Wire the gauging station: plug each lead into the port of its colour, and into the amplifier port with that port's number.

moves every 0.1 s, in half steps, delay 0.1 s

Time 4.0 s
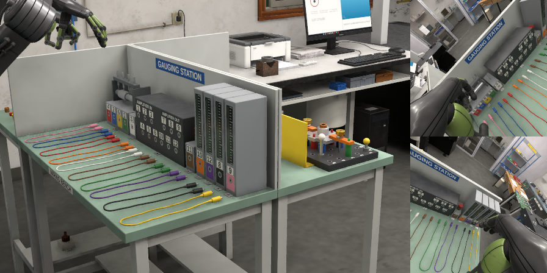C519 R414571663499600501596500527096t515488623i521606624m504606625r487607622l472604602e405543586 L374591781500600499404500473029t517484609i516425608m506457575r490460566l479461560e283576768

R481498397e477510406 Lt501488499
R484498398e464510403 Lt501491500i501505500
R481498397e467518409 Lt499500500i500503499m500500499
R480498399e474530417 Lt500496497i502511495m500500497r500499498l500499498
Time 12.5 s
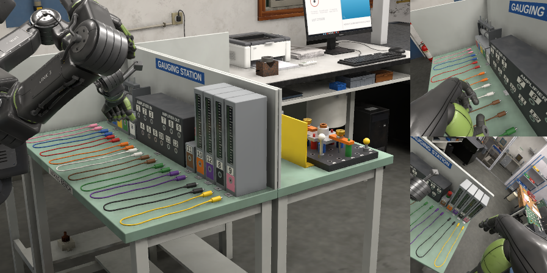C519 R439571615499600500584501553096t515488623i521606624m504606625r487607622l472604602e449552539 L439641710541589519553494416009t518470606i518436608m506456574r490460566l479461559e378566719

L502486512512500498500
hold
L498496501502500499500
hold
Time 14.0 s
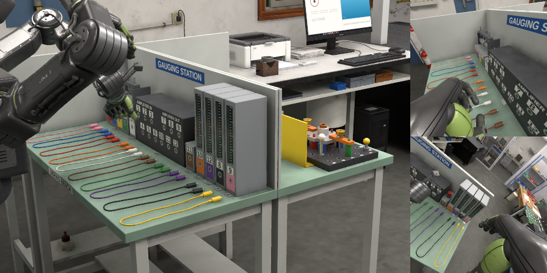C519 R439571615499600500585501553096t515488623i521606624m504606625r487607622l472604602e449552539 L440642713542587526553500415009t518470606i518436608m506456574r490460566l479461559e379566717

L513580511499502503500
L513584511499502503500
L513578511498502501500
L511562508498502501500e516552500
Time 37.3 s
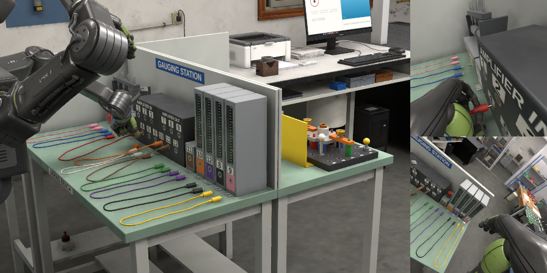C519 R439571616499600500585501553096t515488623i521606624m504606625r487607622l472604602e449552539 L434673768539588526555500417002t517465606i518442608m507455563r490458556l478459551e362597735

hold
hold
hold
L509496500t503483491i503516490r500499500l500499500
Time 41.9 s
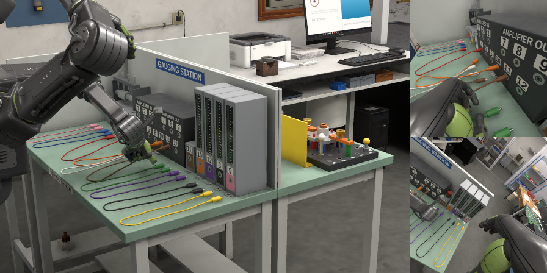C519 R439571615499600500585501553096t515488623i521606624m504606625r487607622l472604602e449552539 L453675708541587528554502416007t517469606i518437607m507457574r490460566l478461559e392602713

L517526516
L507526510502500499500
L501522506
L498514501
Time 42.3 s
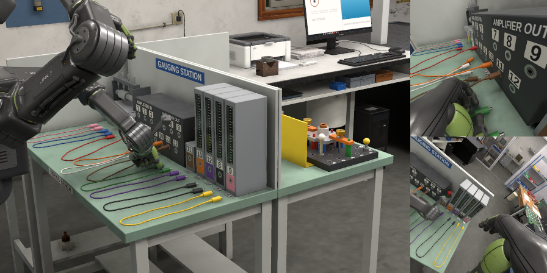C519 R439571615499600500585501553096t515488623i521606624m504606625r487607622l472604602e449552539 L457681711540586531555505416007t517469606i518437607m507457574r490460566l478461559e395606709

hold
hold
hold
hold
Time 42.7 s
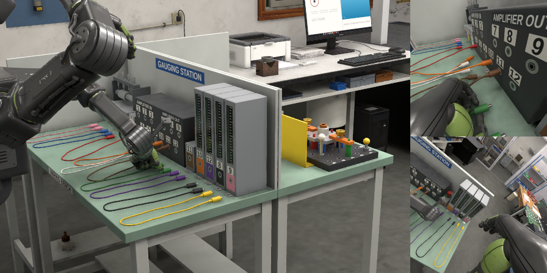C519 R439571615499600500584501553096t515488623i521606624m504606625r487607622l472604602e449552539 L457682711540586531555505416007t517468606i518437607m507457574r490460566l478461559e395607708

Lt501500501
Lt500496500i500505500
L498500501
Lt500496500i501505500
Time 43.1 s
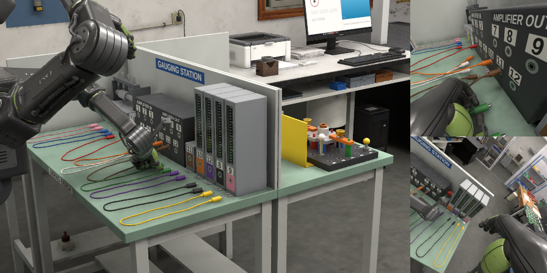C519 R439571615499600500585501553096t515488623i521606624m504606625r487607622l472604602e449552539 L457682711540586531555505416004t518467606i518439608m507457574r490460566l478461559e395607708

Lt500500499i500501499
L498498501t500495497i501506497m500500498r500500498l501500499
L498490501t501490494i502511494m500500497r500500497l501500497
L495474498t501489495i502511494m500500497
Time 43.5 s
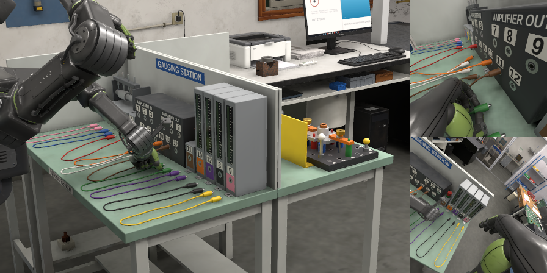C519 R439571615499600500585501553096t515488623i521606624m504606625r487607622l472604602e449552539 L457682711540586531555505416001t517465605i518441607m507457573r490460565l479461558e395608708

L489454497t501493497i502508496m500500497r500500497l501500497
L479442500t501495498i501505498m500500497r500500497
L463436511498500501500m500500497l500500498
L443438524m500500497r500500497l500500498
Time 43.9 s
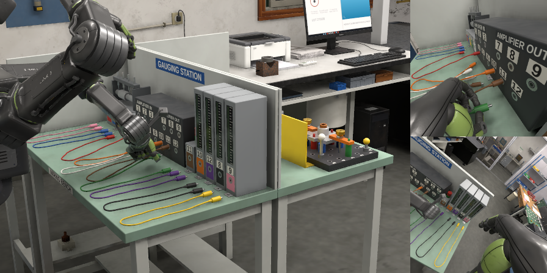C519 R439571615499600500585501553096t515488623i521606624m504606625r487607622l472604602e449552539 L454672711540586531554504416001t518465606i519441608m507457569r491460561l479461555e393602711

L426452535498500501500t500494497i501507497m500500497l500500498
L416464543498500501500t500493497i501508496m500500497r499499497l500499498
L415472548496500502500t501491496i502509495m500500497
L419476557t501490495i502510494m500499498l500499499
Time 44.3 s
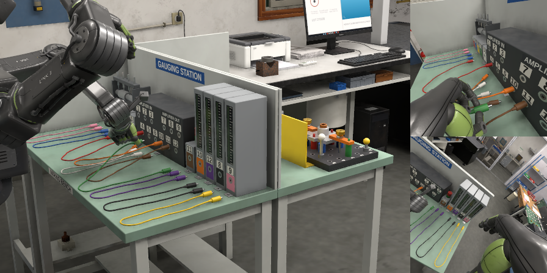C519 R439571615499600500584501553096t515488623i521606624m504606625r487607622l472604602e449552539 L441663718540587529554504416001t517465606i518442608m507457566r490460558l479461553e382593723

L430480569498500501500t501488494i502512494r500499499l500499499
L437484577t501491495i501509495m500499499
L441486581498500501500t501493496i501508496m500499499r500499499l500499499
L448486585t501495498i501505497r500499499
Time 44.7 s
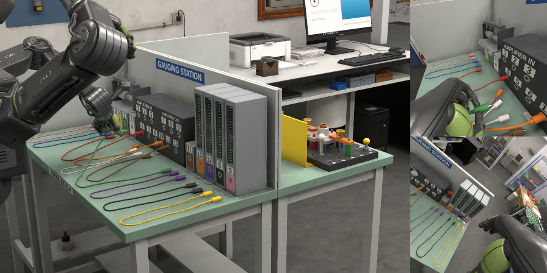C519 R439571615499600500585501553096t515488623i521606624m504606625r487607622l472604602e449552539 L424658734540587528554502416001t517465606i518442608m507456563r490459557l478459551e363589734

L453486586498500501500r500498499
L468486589498500501500
L497486592498500501500
L524488587t501494497i501506497
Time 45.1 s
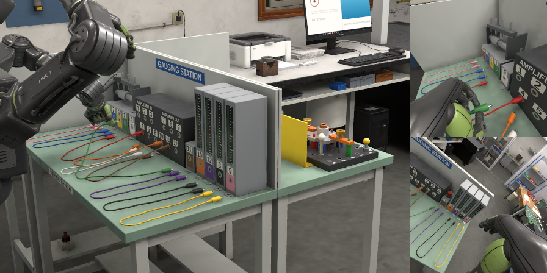C519 R438571616499600500585501553096t515488623i521606624m504606625r487607622l472604602e449552539 L416656754539588526553501415002t518465606i518442608m507455563r490457556l478458551e345587740

L542492578500500500500
L546502561t501493496i502507496
L544510540500502500500t501491495i502508495e539504493
L533512523t501490495i502510495e535504493
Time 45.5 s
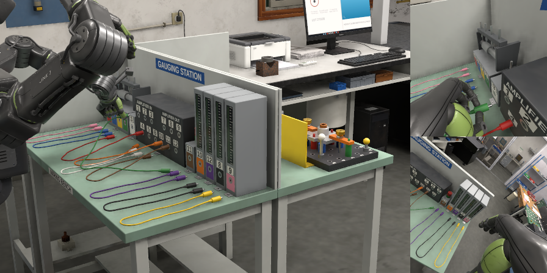C519 R439571616499600500585501553096t515488623i521606624m504606625r487607622l472604602e449552539 L425656770539588525553501415002t518465606i519442608m507455563r490457556l478458551e347588739

L515506508t501489494i501511494
Lt501492496i501508496
Lt501495498i501505497
hold
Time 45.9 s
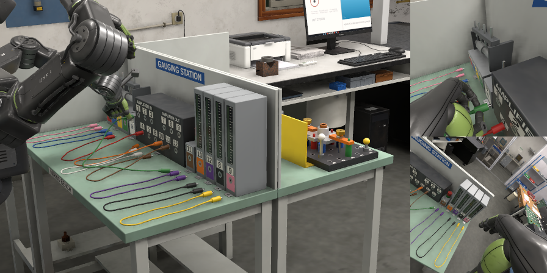C519 R438571616499600500585501553096t515488623i521606624m504606625r487607622l472604602e449552539 L428658771539588525553500415002t518465606i518442608m507455563r490457556l478458551e351588738

hold
hold
L501498497
L500498496
hold
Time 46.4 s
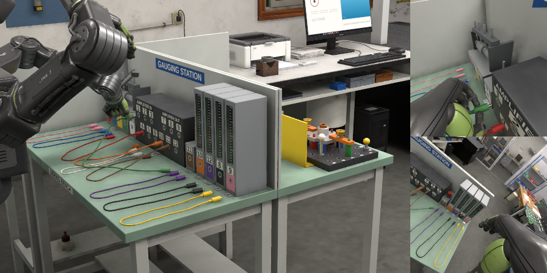C519 R438571616499600500585501553096t515488623i521606624m504606625r487607622l472604602e449552539 L428658771540588525553500415002t518465606i518442608m507455563r490457556l478458551e351588738

hold
hold
L507496505499498498500
L514494509499496498500
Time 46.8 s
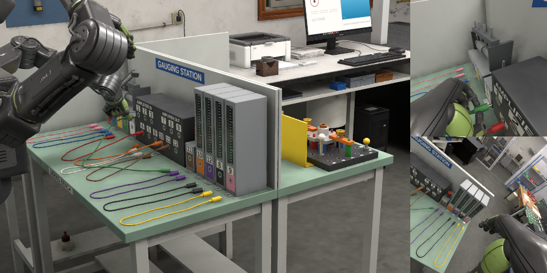C519 R438571616499600500585501553096t515488623i521606624m504606625r487607622l472604602e449552539 L428658771540588525553500415002t518465606i518442608m507455563r490457556l478458551e352588738

L514494509
L510496506500498500500
L509496504
L511496503
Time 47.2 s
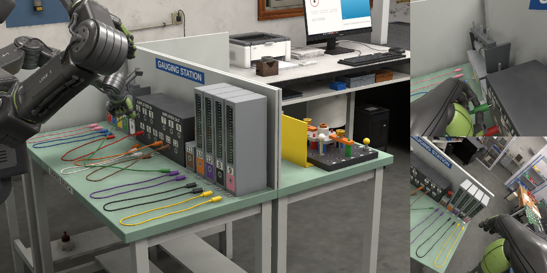C519 R439571616499600500585501553096t515488623i521606624m504606625r487607622l472604602e449552539 L431657773539588525555500416002t518465606i518442608m507455563r490457556l478458551e354589738

Lt500494497i501506497
Lt501493496i501507496
Lt502492496i502509496
Lt502491496i502510495
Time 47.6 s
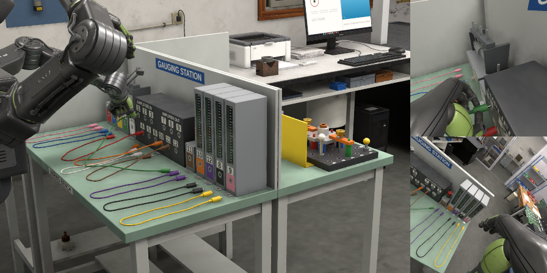C519 R438571616499600500584501553096t515488623i521606624m504606625r487607622l472604602e449552539 L432657774539588525555500416002t517465605i518441607m507455563r490457556l478458551e356589737

L504498500t503487494i503513493
L509496500t503482490i503517489
L512496501i503518488
L514496501t503482489i503519488
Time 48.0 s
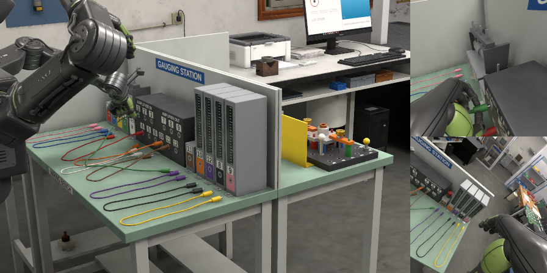C519 R438571616499600500584501553096t515488623i521606624m504606625r487607622l472604602e449552539 L432657774539588526555500416001t517464606i519441608m507455563r490457556l478458551e356589737

L517496502
L520494503t504482489
L521494505
L522494507
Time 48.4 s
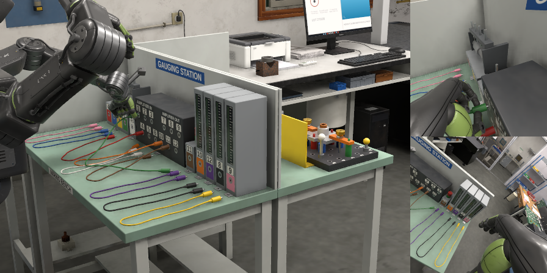C519 R438571615499600500584501554096t515488623i521606624m504606625r487607622l472604602e449552539 L433657774539589526555500417001t515464605i519441608m507455563r490457556l478458551e357590737

L523494506
hold
hold
hold
L507496501t504486493i503515491
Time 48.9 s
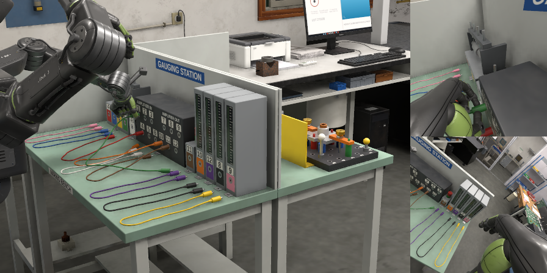C519 R438571615499600500584501554096t515488623i521606624m504606625r487607622l472604602e449552539 L434657775539589526555500417001t515464605i518441608m507455563r490457556l478458551e358590736

L502496499499500498500t501495498i501506498
L499498498t500501500i500499500
L499496498t500504501i500497500
L490484490500502500500i500497500
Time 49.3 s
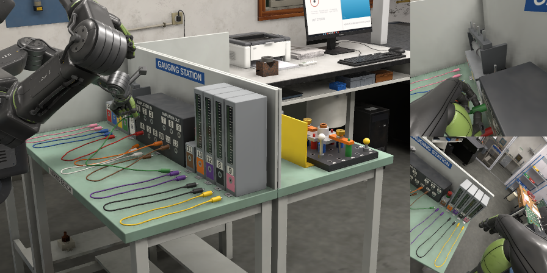C519 R438571616499600500585501553096t515488623i521606624m504606625r487607622l472604602e449552539 L434657775539588525556499417001t515464605i518441608m507455563r490457556l478458551e357590737

L478472480500506500500
L481470456500512500500t500500499i500499500m500500501
L495478432500518500500t501500500m500501504r500501502l500501501
L516496416502522499500t502501500m500502507r500502506l501502505
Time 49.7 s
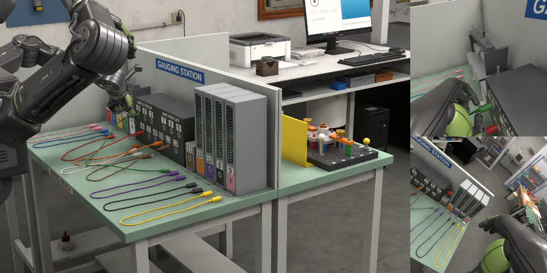C519 R439571616499600500585501553096t515488623i521606624m504606625r487607622l472604602e449552539 L431653770541588524552499414006t515467606i518437608m507455563r490457556l478458551e352587738

L531512409502524499500m500501507r500501504l500501504
L537522408500524500500m500500506r500503504l500501503e536502490
L536526410499522498500t501501500i500500499m500500504r500502504l500500502e539504488
L533528410499524498500m500500503e536506487
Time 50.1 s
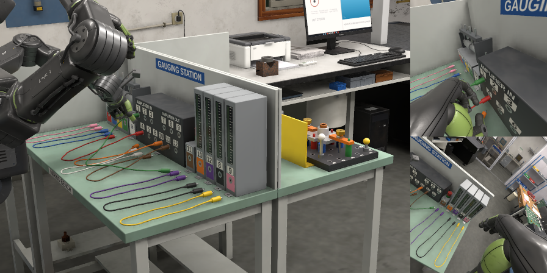C519 R439571616499600500585501553096t515488623i521606624m504606625r487607622l472604602e449552539 L436654751545588517536500407007t516468606i518437608m507457571r490459561l478460555e356586737

L531530409499524498500t501500501l501500502
L532526412501522497500r500500502
L534526411501522497500l500500502
L534528411500524500500r500499501
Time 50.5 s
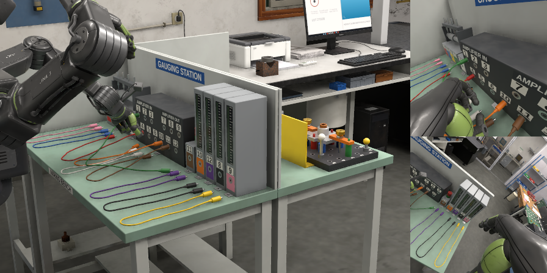C519 R438571615499600500585501553096t515488623i521606624m504606625r487607622l472604602e449553539 L444661731548587509520499402007t517469607i518437607m507457574r490461565l479460557e365589734

L534528411500524500500r500499501
L532530412499522498500l500500501
L533530417501522497500
L526526429501518497500l501501501
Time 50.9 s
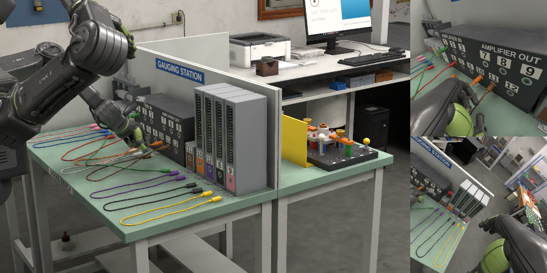C519 R439571615499600500585501553096t515488623i521606624m504606625r487607622l472604602e449553539 L452668712550587501503499400007t518468607i518437607m507457574r490460566l478460559e375593728

L518520449500514500500
L509510475500508500500
hold
hold
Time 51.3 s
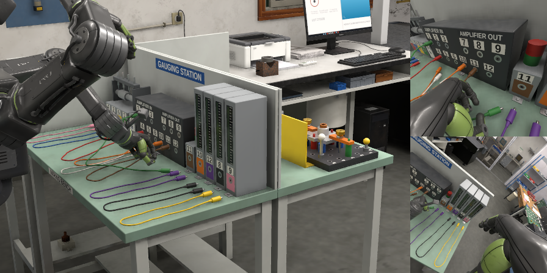C519 R439571615499600500585501553096t515488623i521606624m504606625r487607622l472604602e449553539 L456672700550587496493500400007t518468607i518437607m507457574r490460566l479461560e382597723

hold
hold
hold
L496498502
hold
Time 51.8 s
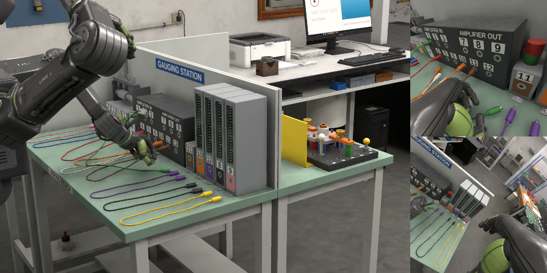C519 R439571615499600500585501553096t515488623i521606624m504606625r487607622l472604602e449553539 L456672700550587496493500400007t518468607i518437607m507457574r490460566l479461560e382597723

hold
hold
L518508500
L536520499500498500500e526514477
L535526497e529518473
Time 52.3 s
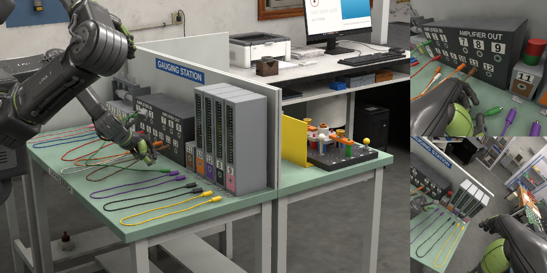C519 R438571615499600500585501553096t515488623i521606624m504606625r487607622l472604602e449553539 L457673701550587496493500400007t518468607i518437607m507457574r490460566l479461560e382598723

L524526498e521518480
L512526501
L502524499
L500512500
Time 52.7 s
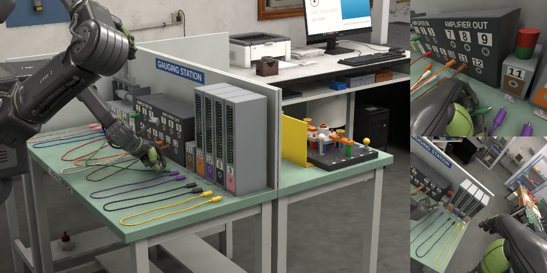C519 R439571615499600500585501553096t515488623i521606624m504606625r487607622l472604602e449552539 L464680700550587497494500400007t518468607i518437607m507457574r490460566l479461560e387602719

hold
hold
hold
Lt500497499i500503500
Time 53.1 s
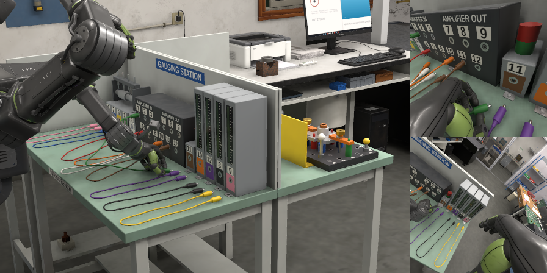C519 R439571615499600500585501553096t515488623i521606624m504606625r487607622l472604602e449552539 L464681700550587497494500400007t518468607i518437607m507457574r490460566l479461560e387603718

Lt500495500i500505501
Lt500496500
Lt500502500i500501500
Lt500497498i501505497m500500499r500500499l500500499
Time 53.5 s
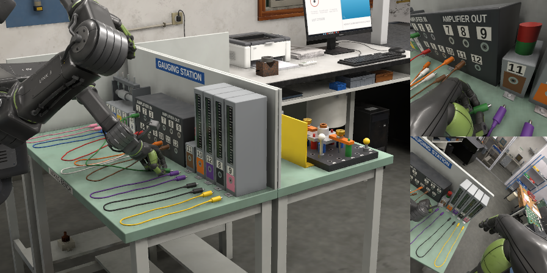C519 R439571615499600500585501553096t515488623i521606624m504606625r487607622l472604602e449552539 L464681700550587497494500400002t518466607i518440609m507457574r490460566l479461560e387603718

Lt501491495i502509494m500500497r500500497l500500497
Lt502487493i503513493
Lm500500497r500500497l501500497
Lt501488493m500500497r500500497l501499497
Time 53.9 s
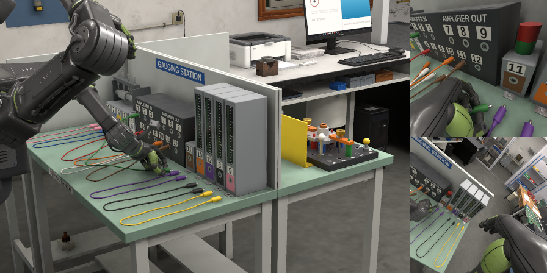C519 R439571615499600500585501553096t515488623i521606624m504606625r487607622l472604602e449552539 L464682700550587497494500400001t518465606i522442608m507457571r490460563l479461557e387603718

L497490499t501487493m500500497
L496480500i497512493m500500497r500500497l500500498
L487462500500496500500t502486492m500500497r500500497l500500498
L476448502500492500500
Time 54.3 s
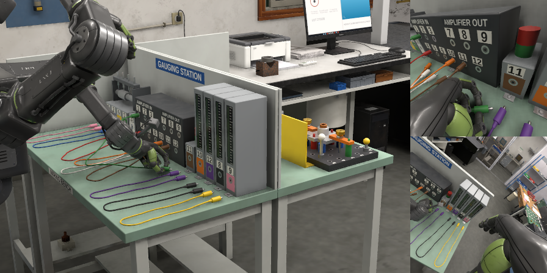C519 R439571615499600500585501553096t515488623i521606624m504606625r487607622l472604602e449552539 L463679700550587497494500400001t516465607i524443608m507457567r491460560l479461554e387602718

L452448512500490500500m500500497r499499498l500499498
L427454528500488500500
L409458537500488500500
L406462541498488501500m500499499r500499499l500499499
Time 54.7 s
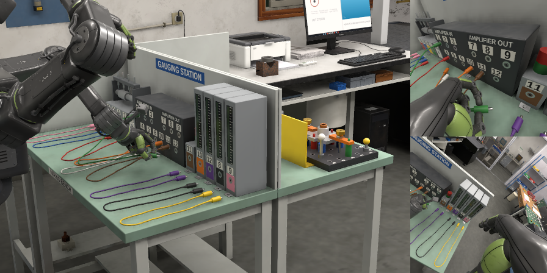C519 R439571615499600500585501553096t515488623i521606624m504606625r487607622l472604602e449552539 L451668704550587501502500400001t516465607i525443608m507457564r490459558l479460552e381595724

L408462540498488501500
L408462540501488502500
L408464545501486502500m500499499r500499499
L411468550498486501500e411474532
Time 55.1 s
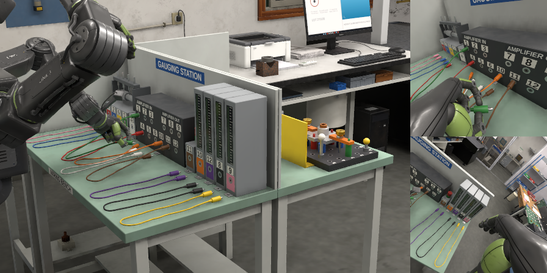C519 R439571615499600500585501553096t515488623i521606624m504606625r487607622l472604602e449552539 L432660713549587505510500401001t515465607i525443608m507456563r490459557l478459551e365589734

L420478563498486501500e407484525
L430488576501488502500t503489494i496510494r500499499e402496521
L435496582501488502500t503491495i496509495l500499500e398506516
L441494588500486500500t503494497i497506497e401504510
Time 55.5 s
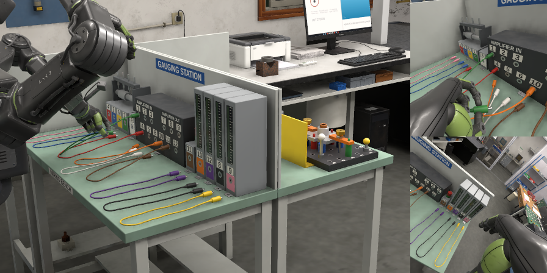C519 R439571615499600500585501553096t515488623i521606624m504606625r487607622l472604602e449553539 L417657726548587509519500402002t515465607i523442608m507455562r490458556l478459551e344586740

L442498588499486503500e403516505
L444498587501488502500e406526498
L442500586501488502500t501493497i500507496
L442496588500488500500
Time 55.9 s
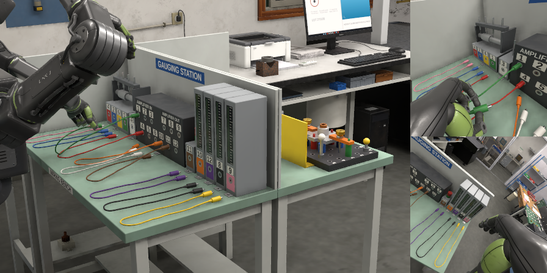C519 R438571616499600500585501553096t515488623i521606624m504606625r487607622l472604602e449553539 L403656748546588514529500404002t517465606i519442608m507455562r490457556l478458551e323590741

L449500591500488500500t501493496i501508496
L459504592501486502500t501492496
L486516593501486502500i502509495
L517526591501486502500t501491496
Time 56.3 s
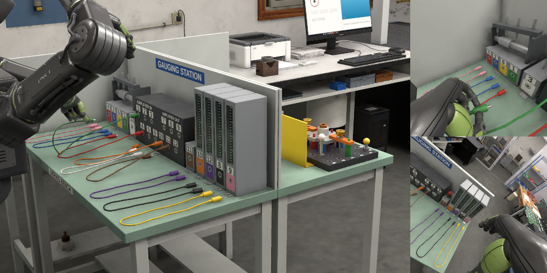C519 R438571616499600500585501553096t515488623i521606624m504606625r487607622l472604602e449552539 L393657766544588517537499407002t517465606i518442608m507455562r490457556l478458551e309593738

L540534587501486502500t501489495i502511494e572492516
L552536584502486499500t502488494i502512493e587494515
L554536575502488499500t502487493i502513492e592502510
L553534565501490502500e593512505
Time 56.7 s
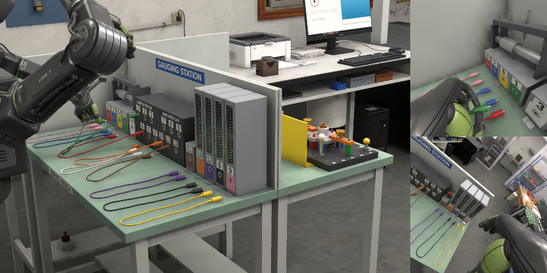C519 R438571616499600500585501553096t515488623i521606624m504606625r487607622l472604602e449552539 L401665788542588522547499412002t517465606i519442608m507455562r490457556l478458551e322593741

L548530547501490502500e586514499
L541524530502492499500t502486492
L528514514502496499500
hold
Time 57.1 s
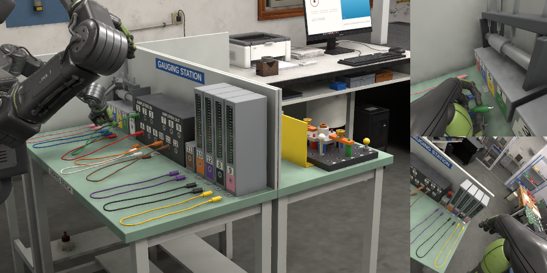C519 R438571616499600500585501553096t515488623i521606624m504606625r487607622l472604602e449552539 L410672798540588524553500415002t516465607i524442609m507455562r490457556l478458551e339595741

hold
Lt504487493
Lt503491495i496509494
Lt504494497i496507496
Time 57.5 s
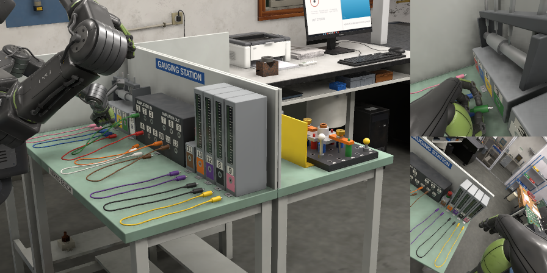C519 R438571616499600500585501553096t515488623i521606624m504606625r487607622l472604602e449552539 L411673798540588525553500415002t516465607i524442609m507455562r490457556l478458551e342596741

hold
Li500506497
L500496496t501493497
hold
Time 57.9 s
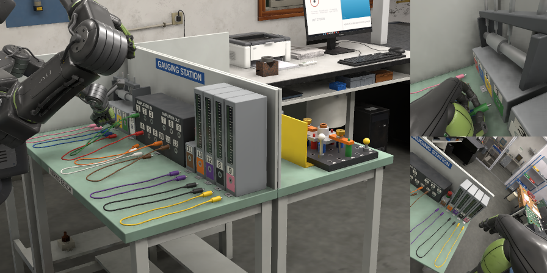C519 R438571616499600500585501553096t515488623i521606624m504606625r487607622l472604602e449552539 L411673798540588525553500415002t518465607i518442608m507455562r490457556l478458551e342596741

Lt501493496i502507496
hold
L503496501499502503500t501492496i502508495
L508494507495506507500
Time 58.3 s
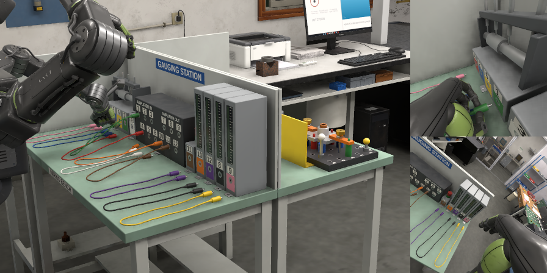C519 R438571616499600500585501553096t515488623i521606624m504606625r487607622l472604602e449552539 L411673798540589524553500415002t518465606i519442608m507455562r490457556l478458551e342596741

L515492510494508510500
L515492510497504506500t501491496i501509495
L512496505497502504500
L511496503
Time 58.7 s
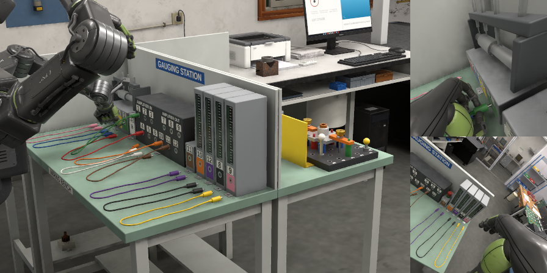C519 R438571616499600500585501553096t515488623i521606624m504606625r487607622l472604602e449552539 L414672800536591520549500413002t518465606i519442608m507455562r490457556l478458551e345596740

L510496502t501490495i501510494
L507496501502500499500t502489494i502511493
Lt503487494i503512493
Lt503487493i503513492
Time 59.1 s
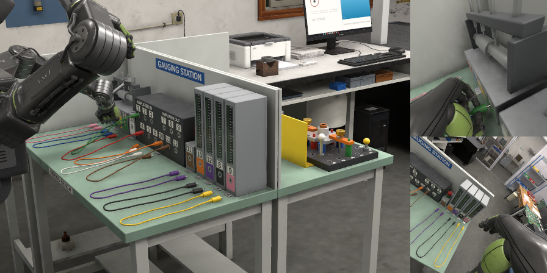C519 R438571616499600500584501553096t515488623i521606624m504606625r487607622l472604602e449552539 L415672800535592519549500413002t516465606i519442608m507455562r490457556l478458551e347596740

hold
L507496496i499514491
hold
hold
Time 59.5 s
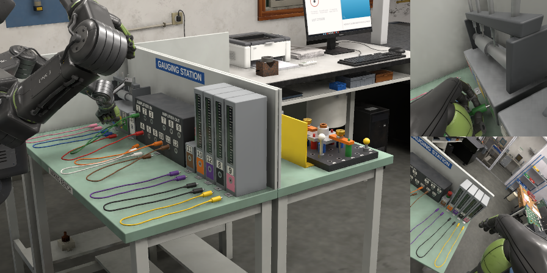C519 R438571616499600500585501553096t515488623i521606624m504606625r487607622l472604602e449552539 L415672800535592520549500413001t516465606i519442608m507455562r490457556l478458551e347597740

L510494497
L514494497
L515494499
L514494497
